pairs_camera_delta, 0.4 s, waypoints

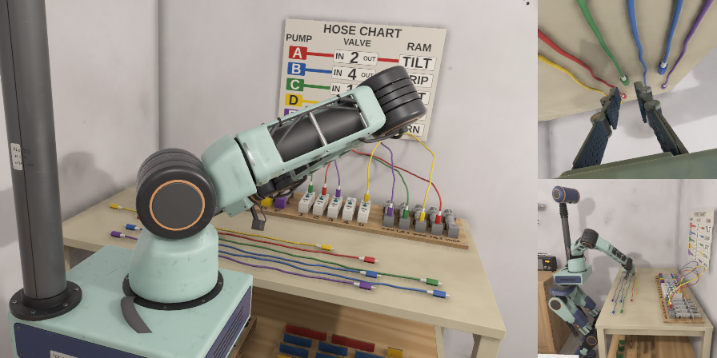R -192 104 1128, -82 42 39, -29 28 -92, 27. Camera 1295, 7 -95 -31

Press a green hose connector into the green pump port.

position x=-5 y=+17 z=+6 rotation rx=-0.1 ry=+0.5 rz=+0.2 grip=-2
